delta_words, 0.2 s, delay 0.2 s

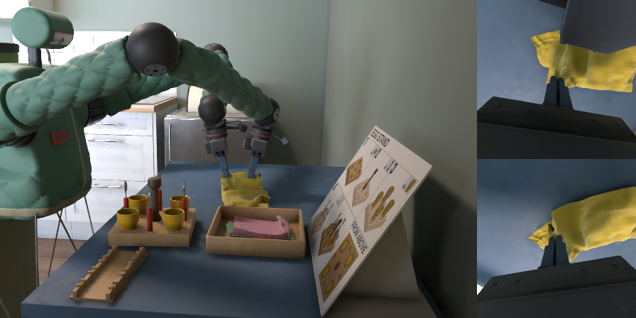R 46 367 1421, -21 98 0, 1 0 -100, 2. L -35 366 1421, 21 98 1, 2 1 -100, 3. Base. Camera 419, 0 22 98, 100 -2 0

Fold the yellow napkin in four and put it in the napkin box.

R left 19 down 19 away 2 ccw 2 open 3 L left 19 down 19 ccw 1 open 3 B500500500
